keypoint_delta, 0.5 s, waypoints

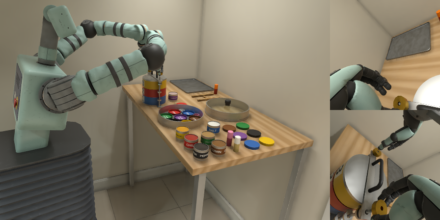R -17 312 1247, 15 99 -3, 16 0 99, 22, tips 12 23 105, 20 57 105, 6 57 105. L -77 300 1393, 0 100 0, -33 0 -94, 34, tips 13 -16 105, 20 -63 105, 6 -62 106. Base. Camera 503, 1 38 92, 100 -3 0

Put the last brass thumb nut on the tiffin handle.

R501517500501500514496501484t502508498i499497500m500495498 L500500500498500496502500504t500501500m500500500 B500500500
